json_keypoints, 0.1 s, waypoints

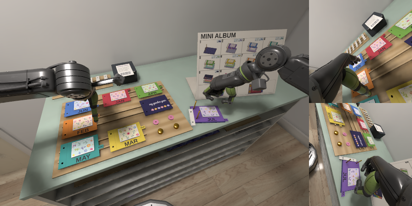R 505 -202 885, -2 -12 -99, 41 91 -11, 16, tips 17 24 106, 17 67 107, 6 44 74, -10 40 65, -22 39 59. L 418 268 897, -4 11 -99, -88 -48 -2, 96, tips 15 10 124, 21 -104 125, 4 -104 125, -12 -104 122, -28 -103 103. Base. Head 6 46. Camera 102 8 1271, 69 7 -72, 10 -100 0
{"right": {"points": [507.2, -188.4, 1004.6, 497.7, -218.7, 887.5, 512.4, -186.0, 883.4], "thumb": [16.6, 24.1, 106.2], "index": [17.3, 66.8, 107.4], "middle": [6.0, 43.6, 74.0], "ring": [-9.9, 40.1, 65.3], "little": [-21.6, 39.5, 59.1]}, "left": {"points": [422.3, 255.2, 1016.0, 366.9, 240.1, 895.7, 468.4, 296.2, 897.8], "thumb": [14.9, 10.1, 123.6], "index": [21.1, -103.5, 125.0], "middle": [3.8, -104.0, 125.5], "ring": [-12.3, -103.9, 121.9], "little": [-28.3, -102.6, 103.2]}, "base": [0.0, 0.0, 0.000], "head": [0.100, 0.799]}

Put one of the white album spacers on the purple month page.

{"right": {"points": [504.2, -161.1, 1002.3, 497.9, -194.7, 885.9, 507.1, -160.6, 881.1], "thumb": [17.0, 25.8, 105.6], "index": [16.6, 68.4, 107.8], "middle": [6.0, 42.9, 73.7], "ring": [-9.9, 40.1, 65.4], "little": [-20.6, 39.4, 59.7]}, "left": {"points": [417.4, 276.1, 1016.9, 362.1, 260.0, 896.7, 462.7, 317.9, 898.7], "thumb": [15.0, 9.6, 124.2], "index": [21.0, -103.4, 125.6], "middle": [3.9, -104.1, 125.5], "ring": [-12.2, -104.0, 121.9], "little": [-28.3, -102.4, 102.8]}, "base": [-0.4, -0.7, 0.000], "head": [0.103, 0.796]}
